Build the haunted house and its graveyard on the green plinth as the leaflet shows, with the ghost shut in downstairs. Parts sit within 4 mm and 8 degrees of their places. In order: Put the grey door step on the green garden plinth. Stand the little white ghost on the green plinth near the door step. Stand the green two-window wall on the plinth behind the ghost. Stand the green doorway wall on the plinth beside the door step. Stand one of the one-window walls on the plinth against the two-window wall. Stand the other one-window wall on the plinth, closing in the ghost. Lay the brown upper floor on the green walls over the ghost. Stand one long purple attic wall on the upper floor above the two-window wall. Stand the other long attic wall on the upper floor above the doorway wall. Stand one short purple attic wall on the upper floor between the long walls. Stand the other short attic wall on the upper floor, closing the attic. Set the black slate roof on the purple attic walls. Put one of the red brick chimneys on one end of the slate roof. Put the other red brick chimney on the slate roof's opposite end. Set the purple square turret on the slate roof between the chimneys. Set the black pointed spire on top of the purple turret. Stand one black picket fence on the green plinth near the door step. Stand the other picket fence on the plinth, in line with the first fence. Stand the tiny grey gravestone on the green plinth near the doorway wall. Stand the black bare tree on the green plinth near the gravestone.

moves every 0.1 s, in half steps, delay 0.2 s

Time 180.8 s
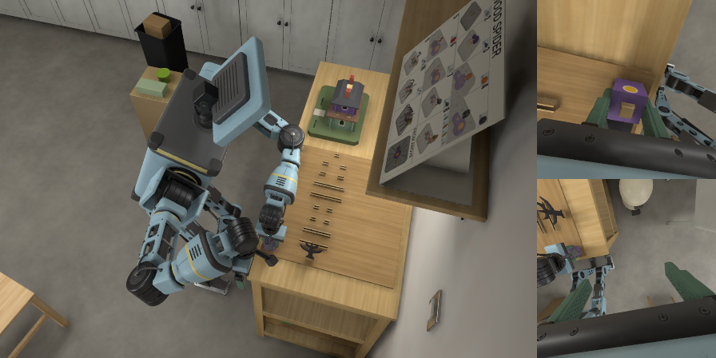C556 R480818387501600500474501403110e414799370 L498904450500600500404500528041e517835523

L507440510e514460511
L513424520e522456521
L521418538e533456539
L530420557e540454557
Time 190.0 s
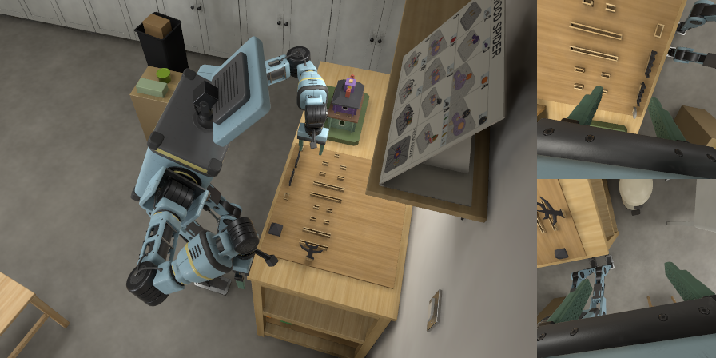C556 R480818387501600500474500403110e414799370 L538861528500600500404500529069e529813604

L448530412
L448530409
L450530410
L448532412e502512404
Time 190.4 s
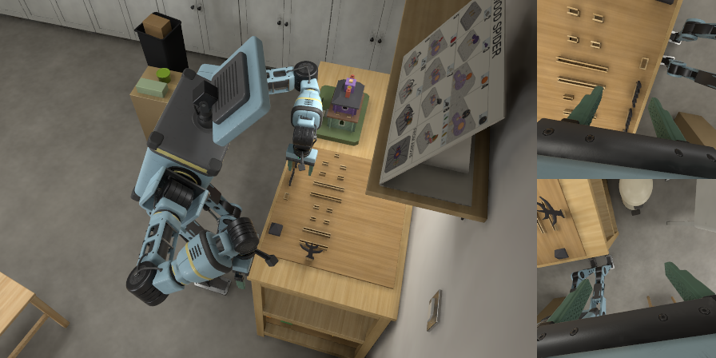C556 R480818387501600500474500403110e414799370 L527868508500600500404500529069e534816585

L448532412
L448532412
L448536412
L454542418
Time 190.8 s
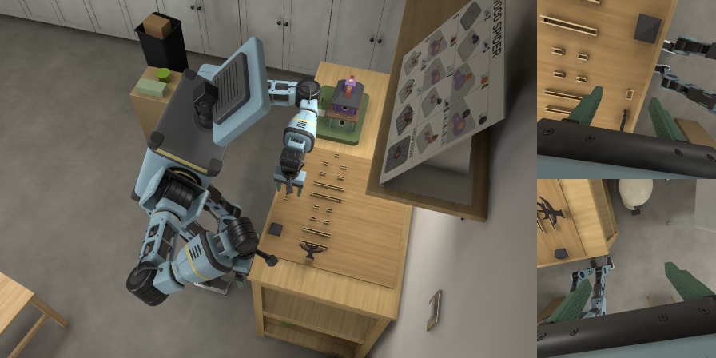C556 R480818387501600500474500403110e414799370 L516875488500600501404500529069e535819563

L461544431
L471540451e480518450
L485536474
L496524489
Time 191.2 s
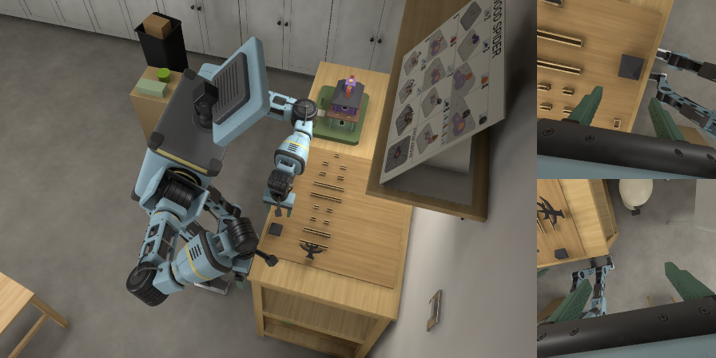C556 R480818387501600500474501403110e414799370 L505884470500600501404500529069e530825544

L500512497
hold
hold
L500514500
